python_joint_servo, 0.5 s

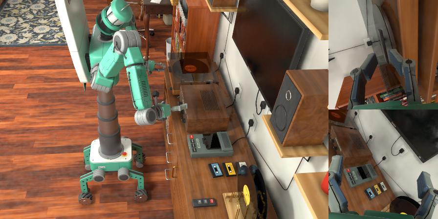R joints 158 18 -61 115 76 -96 12, 386 -511 551, 70 67 -26, 71 -60 37, 116. L joints 67 68 43 111 -56 70 53, 434 451 116, 97 0 -24, -24 0 -97, 24. Torso joints 406. Base. Camera 185 -1686 1555, 9 75 -66, 100 -9 4
right.servo_j([2.756, 0.308, -1.065, 2.008, 1.320, -1.675, 0.215])
right.gripper.move(0.116)
left.servo_j([1.171, 1.184, 0.750, 1.932, -0.973, 1.222, 0.924])
left.gripper.move(0.024)
torso.move(0.406)
base.move(0.000, 0.000, 0.000)

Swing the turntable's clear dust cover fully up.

left.servo_j([1.188, 1.112, 0.771, 1.840, -0.915, 1.174, 0.951])
